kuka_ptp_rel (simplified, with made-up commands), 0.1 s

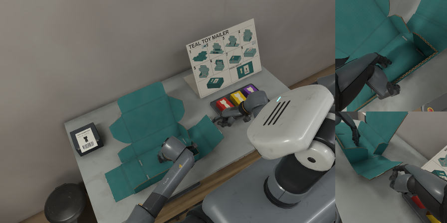R joints 42 86 -91 114 48 -12 47, 448 -283 58, -19 18 -97, 92 38 -11, 0, tips 34 82 88, 31 124 114, 6 40 64, -13 38 59. L joints 25 28 -63 104 18 -83 64, 441 25 38, -33 7 -94, -94 8 33, 75, tips 20 -15 121, 29 -107 123, 6 -108 124, -18 -107 121. Torso joints 742. Base. Camera -2 252 1074, 54 -28 -79, -54 -84 -7

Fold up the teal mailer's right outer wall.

R: PTP_REL {A1 2.87, A2 0.68, A3 -2.27, A4 0.38, A5 4.27, A6 -0.10, A7 -3.14}
L: GRIP(74.0)
L: SET_thumb({thumb_x 0.4, thumb_y -2.3, thumb_z 1.7})
